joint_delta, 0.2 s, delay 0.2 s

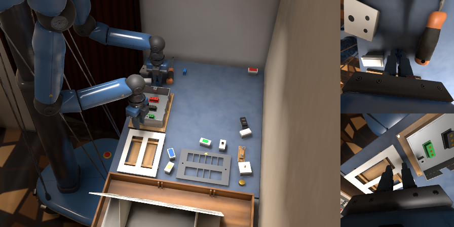R joints -15 -22 115 0 -93 51, 290 -160 907, 0 0 -100, 58 81 0, 24. L joints -12 -5 88 0 -83 -91, 388 153 839, 0 0 -100, 97 -23 0, 11. Torso joints 833. Base. Camera 326 -1262 2214, 6 66 -75, 100 -9 0

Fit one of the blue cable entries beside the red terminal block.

L488493571500436510489 B500500500
